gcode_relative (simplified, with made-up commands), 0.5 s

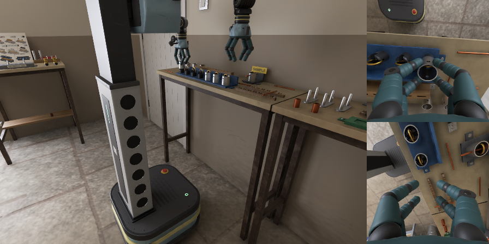R 384 -173 961, 0 1 -100, 94 -33 -1, 32, tips 19 -24 131, 19 24 131, -19 24 131, -19 -24 131. L 387 269 897, 0 0 -100, -5 100 0, 17, tips 19 16 131, 19 -17 131, -19 -15 130, -19 14 130. Base. Camera -314 -755 1063, 51 74 -43, 82 -57 -1

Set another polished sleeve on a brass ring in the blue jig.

T1 G91 G1 X0.0 Y0.0 Z0.0 A0.0 B0.0 C0.0 S32.1
T2 G91 G1 X0.0 Y0.2 Z-21.3 A0.0 B0.0 C0.0 S2.6
